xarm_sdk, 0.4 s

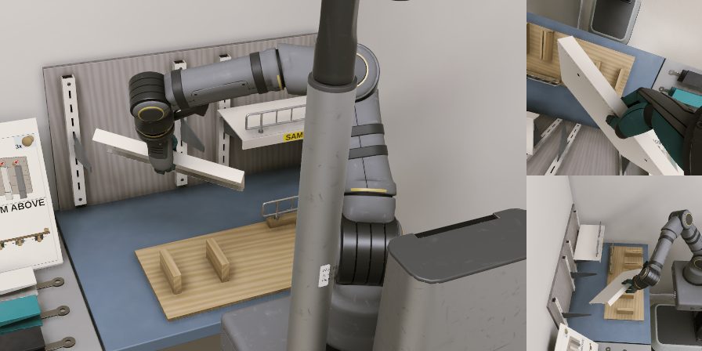R 466 171 1074, 81 -45 -39, -30 25 -92, 1, tips 17 42 99, 18 57 107, 3 54 106. Base. Camera -694 539 1775, 77 -37 -53, -41 -91 4
arm.set_servo_cartesian([466.4, 170.8, 1074.2, -112.7, 3.5, -120.7])
arm.set_gripper_position(8)
arm.move_thumb(16.5, 42.2, 98.8)
arm.move_index(18.4, 56.8, 107.3)
arm.move_middle(2.9, 54.3, 106.5)
base.move(0.0, 0.0, 0.0)

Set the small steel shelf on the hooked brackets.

arm.set_servo_cartesian([504.7, 177.3, 1071.2, -96.7, -1.7, -100.9])
arm.set_gripper_position(0)
arm.move_thumb(20.3, 67.6, 77.5)
arm.move_index(17.1, 47.4, 105.9)
arm.move_middle(3.5, 43.3, 102.6)
base.move(-0.1, -0.1, 0.0)
